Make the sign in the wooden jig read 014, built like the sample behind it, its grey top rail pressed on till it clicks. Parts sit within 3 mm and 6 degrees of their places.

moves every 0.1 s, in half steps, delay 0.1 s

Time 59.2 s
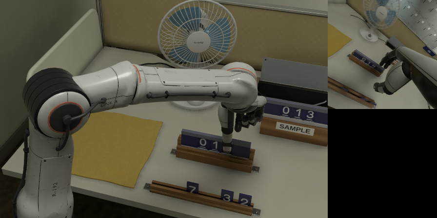C537 R547711503501600500530500595072t521520677i534613678m509613678r486557594l470556585e453623423

hold
hold
hold
hold
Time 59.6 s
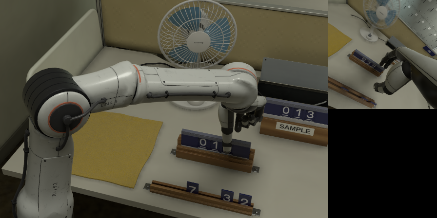C537 R547711503501600500530500595072t521520677i534613678m509613678r486557594l470556585e453623423

hold
hold
hold
hold
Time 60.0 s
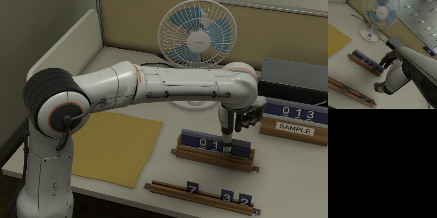C537 R547711503501600500530500595072t521520677i534613678m509613678r486557594l470556585e453623423

done
